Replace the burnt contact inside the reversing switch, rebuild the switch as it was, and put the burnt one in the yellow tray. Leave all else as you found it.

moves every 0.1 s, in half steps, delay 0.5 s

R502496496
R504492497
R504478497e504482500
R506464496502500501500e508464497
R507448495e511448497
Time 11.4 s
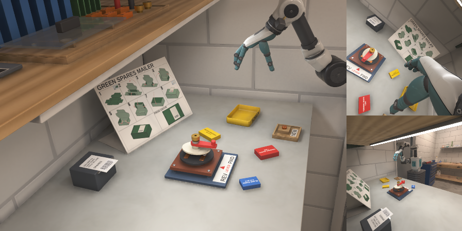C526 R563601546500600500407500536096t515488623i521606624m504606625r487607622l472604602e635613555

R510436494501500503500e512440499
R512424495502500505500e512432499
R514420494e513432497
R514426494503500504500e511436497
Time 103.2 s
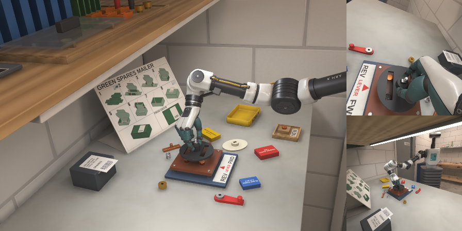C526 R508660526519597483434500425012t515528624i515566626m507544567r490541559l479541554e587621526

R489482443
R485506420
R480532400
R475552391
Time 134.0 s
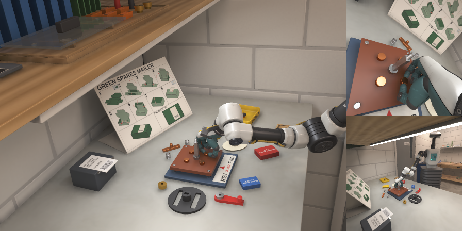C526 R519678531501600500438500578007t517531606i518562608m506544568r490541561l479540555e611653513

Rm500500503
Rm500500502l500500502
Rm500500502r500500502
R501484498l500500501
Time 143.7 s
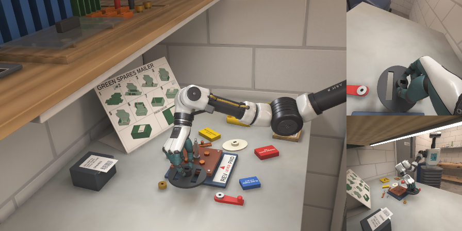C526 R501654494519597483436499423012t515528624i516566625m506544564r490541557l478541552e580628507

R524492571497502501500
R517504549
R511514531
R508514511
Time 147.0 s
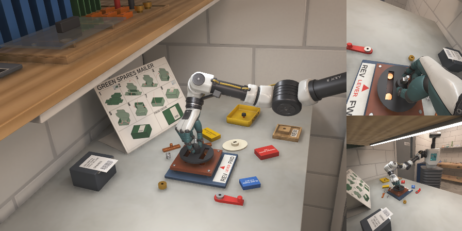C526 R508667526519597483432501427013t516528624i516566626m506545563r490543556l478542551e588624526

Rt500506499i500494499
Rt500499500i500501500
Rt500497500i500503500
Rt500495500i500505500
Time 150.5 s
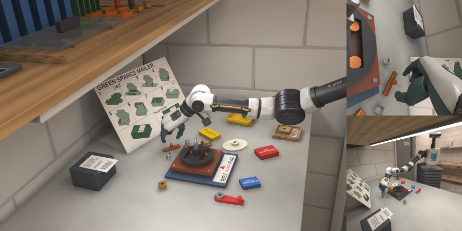C526 R485674559483591539408499462028t515517625i516576626m506544574r490540566l479539560e588630521

Rt501511497i501489497m500500498r500500498l500500498
Rt500501500i500499500m500499500r500500501l500501500
Rm500500501r500500501l500500501
Rt499500501i499500501l500500501
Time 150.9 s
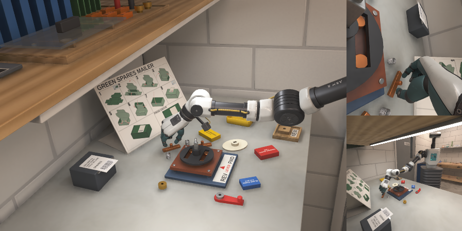C526 R485680559484591539408500462015t515526625i515567626m507544574r490540566l479539560e587629518

Rt500503500i500496500
R504496497t500505500i500495500
Rt500504500i501495500
Rt500504500i501495500
Rt500504500i501495500
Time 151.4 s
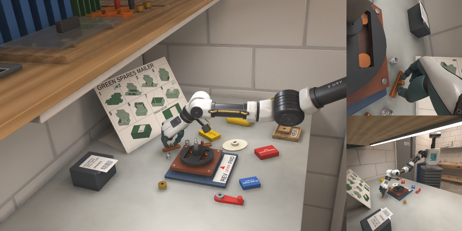C526 R485680558484591539408500462010t515529624i515565625m507544574r490540566l479539560e587629518

Rt500502499i500497499
Rt501506498i501493497m500500498r500500498l501500498
Rt501508497i501492496m500500497r500500497
R503488499i501492497m500500497r500500497l501500497
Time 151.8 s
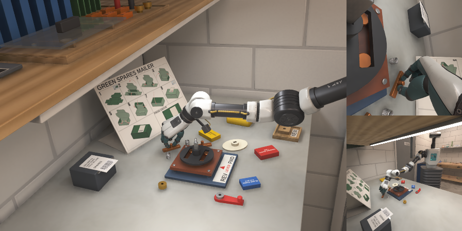C526 R485680558484591539408500462002t515534624i516559626m507544575r490540566l478539560e587629518

R503478499t500508498m500500497r500500497
R504460497m500500497r500500497l501500497
R507444495m500500497r500500497
R515426488502492501500
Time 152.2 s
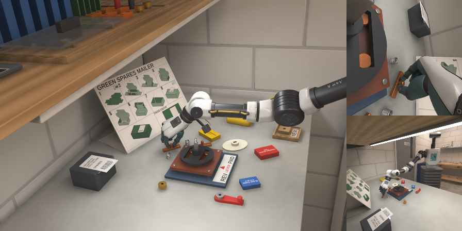C526 R485680558484591539408500462001t515535624i516557625m507544572r490540564l479539558e587629518

R523412478500486500500m500500497r500501497l500500498
R537400463500476500500
R549388449500468500500m500500497r500501497l500501498
R560388436500462500500
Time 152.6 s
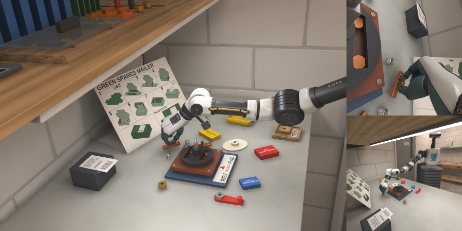C526 R485674558484591539408500462001t515535624i516557625m507544569r490540561l479539555e588630520

R563392429498458499500m500500497r500501498l500501499
R567408427498454499500
R567422427498452499500
R563450431498456499500m500501499r499502499l500501499
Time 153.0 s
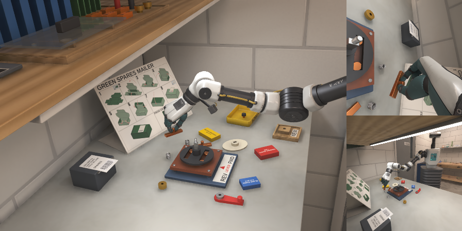C526 R491655551478590537415500448001t515535624i516557625m507544566r490541558l479540553e596630530

R558480435498460499500
R549522444496466498500
R539554455496472498500
R525582468498480499500
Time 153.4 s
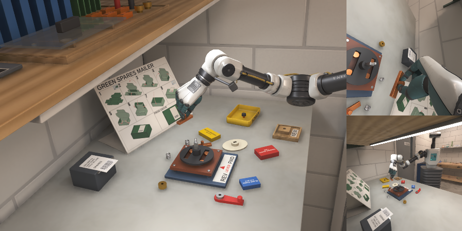C526 R505635535466590527438501422001t515535624i516557625m507545563r490542556l478541552e607622545

R517598480498488499500
R508594488498494499500
R503578495
R502558496
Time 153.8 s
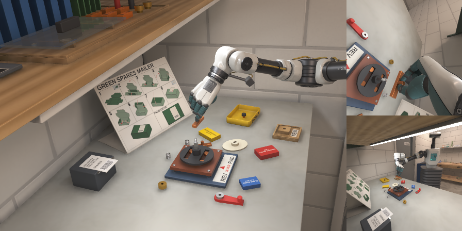C526 R514640525462590519455501410001t515535624i516557625m507545563r490543556l478542551e616613555

R504540497
R502518496
R502504496
R501496498
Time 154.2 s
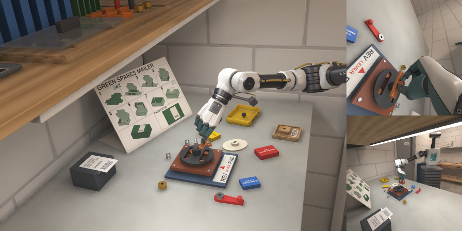C526 R516661523462591516461500408001t515535624i516557625m507545563r490543556l478542551e620622552

hold
Rt501508498
hold
hold
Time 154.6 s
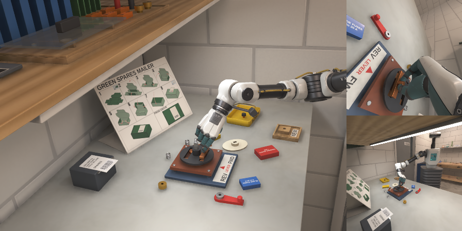C526 R516665522462591516461500408001t515535624i516557625m507545563r490543556l478542551e620627549

R499494497
hold
R501496498
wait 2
R502498496502504501500
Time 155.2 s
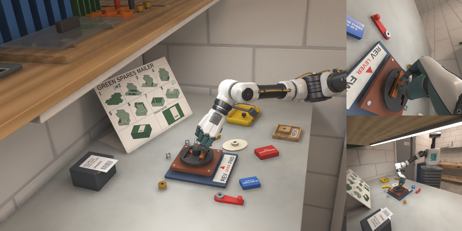C526 R516665522462591516461500408001t515535624i516557625m507545563r490543556l478542551e620627549

R502500496504508502500
R502502496
R502504496
R502512496
R501516498501500498500
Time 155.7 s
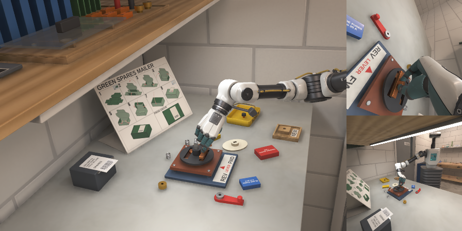C526 R516665523462591517460500408001t515535624i516557625m507545563r490543556l478542551e620627549

R501510498
hold
R504498497
hold
